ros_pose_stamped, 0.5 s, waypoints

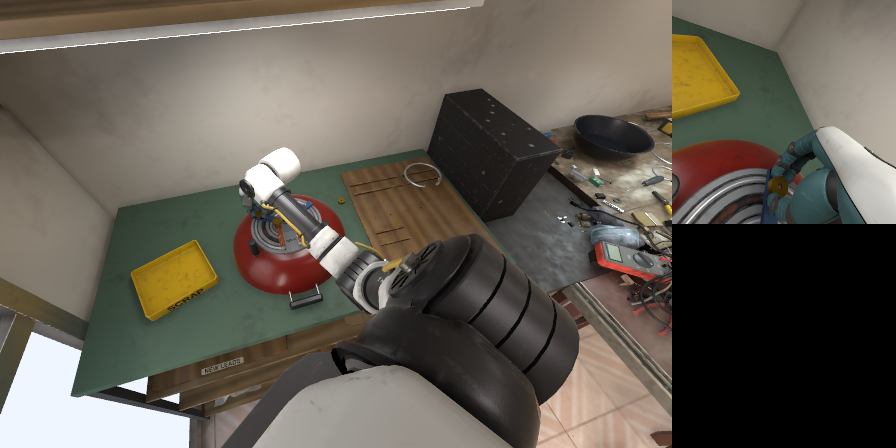R 544 -336 130, 0 -1 -100, 99 17 -1, 16, tips 16 30 124, 24 61 126, 7 62 125, -10 42 56, -22 41 51. Base. Head -51 51. Camera 39 -63 732, 40 -49 -78, -78 -63 0
pose: {position: {x: 0.5436, y: -0.3363, z: 0.1301}, orientation: {x: 0.645, y: 0.764, z: -0.007, w: 0.003}}
gripper: {position: 0.0162}
thumb: {thumb_x: 0.0156, thumb_y: 0.0301, thumb_z: 0.1241}
index: {index_x: 0.0243, index_y: 0.0605, index_z: 0.1256}
middle: {middle_x: 0.0067, middle_y: 0.0620, middle_z: 0.1248}
ring: {ring_x: -0.0099, ring_y: 0.0418, ring_z: 0.0562}
little: {little_x: -0.0219, little_y: 0.0414, little_z: 0.0510}
base: {forward: 0.0000, left: 0.0000, turn_left: 0.000}
head: {pan: -0.890, tilt: 0.888}

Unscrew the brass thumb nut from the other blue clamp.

pose: {position: {x: 0.5436, y: -0.3375, z: 0.1302}, orientation: {x: 0.197, y: 0.980, z: -0.003, w: 0.000}}
gripper: {position: 0.0013}
thumb: {thumb_x: 0.0161, thumb_y: 0.0464, thumb_z: 0.1190}
index: {index_x: 0.0227, index_y: 0.0518, index_z: 0.1230}
middle: {middle_x: 0.0061, middle_y: 0.0549, middle_z: 0.1222}
ring: {ring_x: -0.0100, ring_y: 0.0417, ring_z: 0.0561}
little: {little_x: -0.0215, little_y: 0.0415, little_z: 0.0509}
